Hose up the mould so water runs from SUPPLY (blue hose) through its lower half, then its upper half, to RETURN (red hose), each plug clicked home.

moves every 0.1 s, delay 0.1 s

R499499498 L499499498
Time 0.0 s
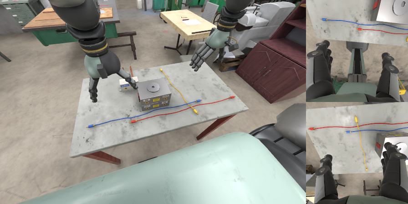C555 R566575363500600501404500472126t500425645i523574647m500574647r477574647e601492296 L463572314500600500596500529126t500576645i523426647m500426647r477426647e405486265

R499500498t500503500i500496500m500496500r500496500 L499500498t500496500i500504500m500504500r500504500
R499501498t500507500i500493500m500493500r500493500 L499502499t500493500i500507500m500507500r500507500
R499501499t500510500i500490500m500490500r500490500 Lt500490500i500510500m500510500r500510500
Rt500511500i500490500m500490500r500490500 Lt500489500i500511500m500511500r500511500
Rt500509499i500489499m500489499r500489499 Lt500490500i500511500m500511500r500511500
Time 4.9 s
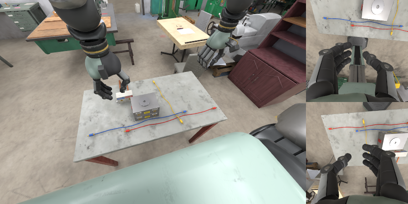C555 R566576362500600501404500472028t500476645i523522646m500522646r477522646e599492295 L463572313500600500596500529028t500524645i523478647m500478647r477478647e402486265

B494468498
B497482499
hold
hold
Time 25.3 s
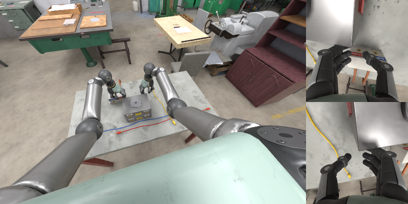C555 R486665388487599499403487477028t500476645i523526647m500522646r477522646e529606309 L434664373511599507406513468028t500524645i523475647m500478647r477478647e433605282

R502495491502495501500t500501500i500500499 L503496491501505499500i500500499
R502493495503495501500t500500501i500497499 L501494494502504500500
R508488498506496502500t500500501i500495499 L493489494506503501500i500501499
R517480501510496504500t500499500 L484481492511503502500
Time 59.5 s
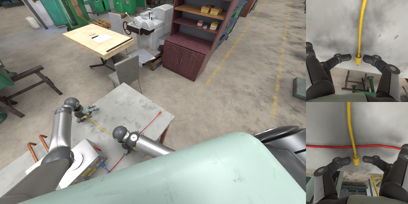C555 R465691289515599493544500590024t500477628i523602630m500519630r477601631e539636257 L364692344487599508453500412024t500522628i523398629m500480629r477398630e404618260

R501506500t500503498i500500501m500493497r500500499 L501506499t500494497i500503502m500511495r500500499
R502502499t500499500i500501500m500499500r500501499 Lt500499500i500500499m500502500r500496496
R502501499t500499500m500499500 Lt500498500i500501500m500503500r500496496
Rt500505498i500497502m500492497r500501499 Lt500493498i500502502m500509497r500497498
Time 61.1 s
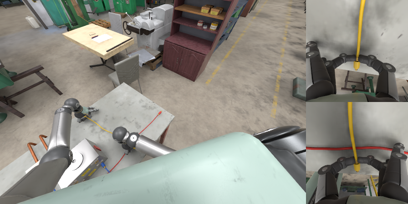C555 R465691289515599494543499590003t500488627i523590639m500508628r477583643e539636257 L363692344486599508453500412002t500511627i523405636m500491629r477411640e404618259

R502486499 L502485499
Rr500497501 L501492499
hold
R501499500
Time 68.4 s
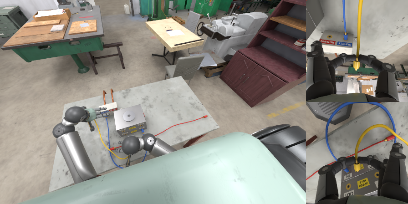C555 R465674284484598515401484499003t500488628i523589640m500508629r477579644e554637247 L398658329481589542409500458002t500511628i523411640m500491629r477416643e438636234

R483524507502483498500 L501518498499506499500
R485520506502485498500 L501515498499505499500
R488519508501487498500 L501512498500504499500
R490517510501490499500 L501510498500503500500
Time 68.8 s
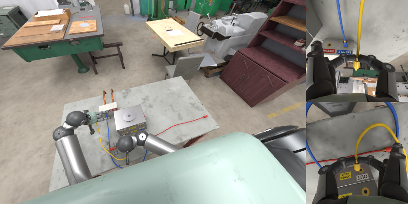C555 R457685288485598514404489474003t500488628i523589640m500508629r477579644e549637258 L398666329486589542406501466002t500511628i523411640m500491629r477416643e434636230

R494513509501494500500 L501507499500502500500
R498509507 L501504500
R500504504 L502501499
hold
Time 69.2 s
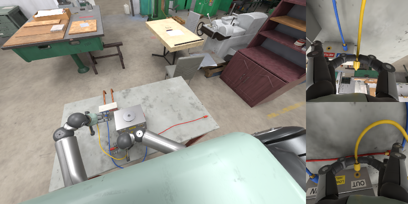C555 R455690292485598514406490467003t500488628i523589640m500508629r477579644e547636265 L398669328487589543405501468002t500511628i523411640m500491629r477416643e430636227

L502498499500501500500
hold
R501500499
hold
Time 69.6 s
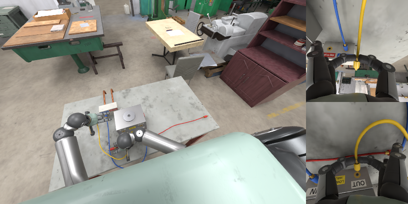C555 R454690292484598514406490467003t500488628i523589640m500508629r477579644e547636266 L398669328487589543405501469002t500511628i523411640m500491629r477416643e430636228

hold
L501499499
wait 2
R501499504500499500500
R500499508
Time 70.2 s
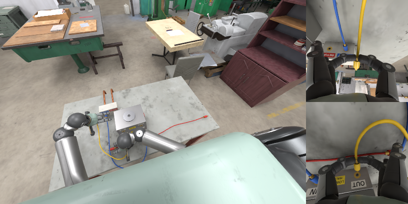C555 R454690293484598513406490467003t500488628i523589640m500508629r477579644e547636266 L398669328487589543405501469002t500511628i523411640m500491629r477416643e430636228

R499499510
R498499510
R498499508501499500500
R499499506
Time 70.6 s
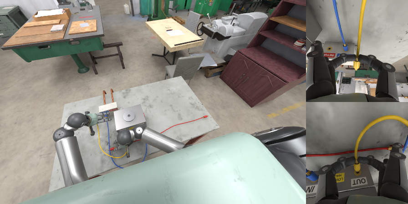C555 R453690296484598513406490466003t500488628i523589640m500508629r477579644e545636267 L398669328487590543405501469002t500511628i523411640m500491629r477416643e430636228

R500499505
R499499506
R498499508
R497498510
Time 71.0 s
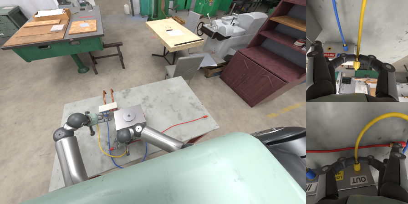C555 R453690299484598514407490465003t500488628i523589640m500508629r477579644e544635268 L398669328487589543405501469002t500511628i523411640m500491629r477416643e430636228

R496497513
R496497513
R496497514500501501500
hold
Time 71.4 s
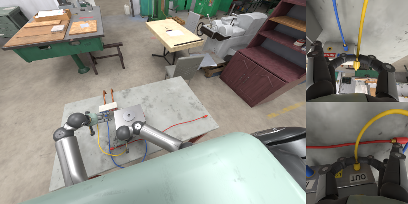C555 R451690302485598514407490465003t500488628i523589640m500508629r477579644e542635271 L398669329487589543405501469002t500511628i523411640m500491629r477416643e430637229

R498498507
R500499503
R501499499
R502499497
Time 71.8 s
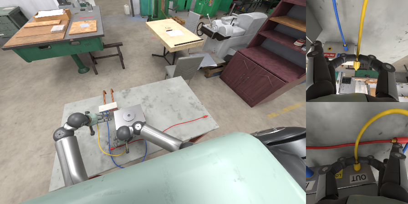C555 R452690302484598514407489466003t500488628i523589640m500508629r477579644e543635270 L398669329487589543405501469002t500511628i523411640m500491629r477416643e430636228

R502500497
hold
hold
R501500499t500514490i500501499m500478484r500501500
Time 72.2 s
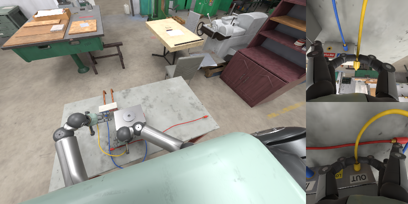C555 R452690301484598514407489466003t500488628i523589640m500508629r477579644e544635269 L398669328487590543405501469002t500511628i523411640m500491629r477416643e430636227

Rt500505496i500504497m500491493r500511494
R501499500t500493500i500508494m500507500r500517490
Rt500488503i500510493m500514502r500517489 L501498499
Rt500487503m500515502r500514490 L503495495
